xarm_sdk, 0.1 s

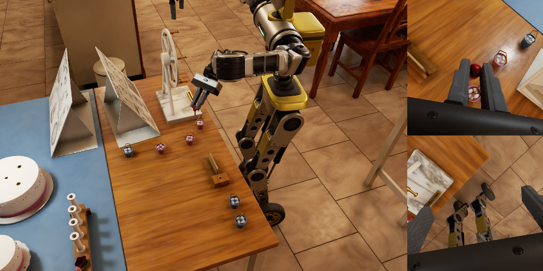R 424 -335 368, -1 0 -100, -39 -92 0, 110. L 407 198 221, 54 54 -65, 71 -70 1, 14. Base. Camera 527 1218 1069, -11 -70 -70, -99 14 1
right.set_servo_cartesian([423.9, -335.0, 368.3, 180.0, 0.3, -22.7])
right.set_gripper_position(850)
left.set_servo_cartesian([406.8, 198.1, 221.2, 179.5, -49.6, 45.8])
left.set_gripper_position(110)
base.move(0.0, 0.0, 0.0)

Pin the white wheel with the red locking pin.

right.set_servo_cartesian([423.9, -335.3, 368.3, 180.0, 0.3, -22.7])
left.set_servo_cartesian([403.1, 145.0, 241.5, 179.5, -49.8, 32.8])
left.set_gripper_position(0)
base.move(-0.1, 0.0, 0.0)
